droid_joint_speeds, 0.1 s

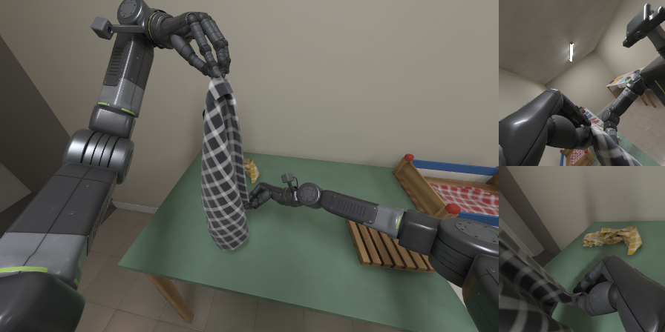R joints 73 22 -96 79 123 -19 19, 487 114 138, -39 74 -54, 90 44 -5, 0, tips 15 36 125, 20 49 125, 4 49 126, -12 47 122, -28 49 109. L joints 89 27 -27 57 135 -106 -44, 441 161 562, -23 -64 -73, 25 69 -68, 0, tips 16 -42 124, 22 -51 126, 3 -46 126, -12 -47 121, -27 -48 109. Torso joints 391. Base. Head 12 38. Camera 78 19 635, 77 16 -62, 21 -98 0

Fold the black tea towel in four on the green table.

[0.00, 0.00, 0.00, 0.00, 0.00, 0.00, 0.00, 1.00, 0.000, 0.000, 0.000, 0.000, 0.000, 0.000, 0.000, 0.000, 0.000, 0.000, 0.000, 0.000, 0.000, 0.000, 0.000, 0.00, 0.00, 0.00, 0.00, 0.00, 0.00, 0.00, 1.00, 0.000, 0.000, 0.000, 0.000, 0.000, 0.000, 0.000, 0.000, 0.000, 0.000, 0.000, 0.000, 0.000, 0.000, 0.000, 0.000, 0.000, 0.000, 0.00, 0.00, 0.00]
